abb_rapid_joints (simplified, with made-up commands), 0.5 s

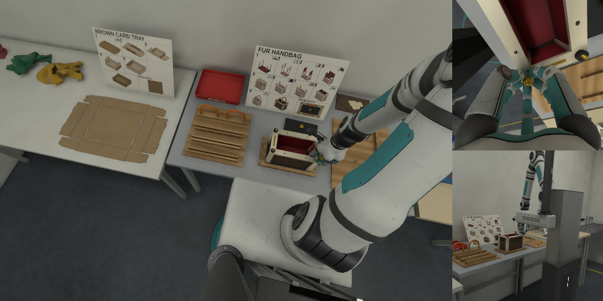R joints 17 26 138 -1 16 61, 383 -102 152, 0 0 -100, 22 -98 0, 14, tips 0 -15 146, 16 -5 147, 9 13 146, -9 12 146, -14 -4 146. Torso joints 874. Base. Camera -1 200 938, 38 9 -92, 24 -97 0
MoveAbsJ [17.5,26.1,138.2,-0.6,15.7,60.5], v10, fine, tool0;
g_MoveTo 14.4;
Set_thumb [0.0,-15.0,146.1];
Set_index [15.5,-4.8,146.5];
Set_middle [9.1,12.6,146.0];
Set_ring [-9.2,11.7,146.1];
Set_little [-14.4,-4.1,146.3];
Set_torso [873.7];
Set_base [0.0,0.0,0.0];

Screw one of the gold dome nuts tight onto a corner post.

MoveAbsJ [17.5,26.1,137.9,-0.2,16.2,120.3], v10, fine, tool0;
g_MoveTo 0.0;
Set_thumb [0.0,2.9,135.2];
Set_index [-10.4,3.5,128.5];
Set_middle [-6.8,-7.2,129.0];
Set_ring [6.6,-8.9,128.3];
Set_little [11.6,0.8,128.3];
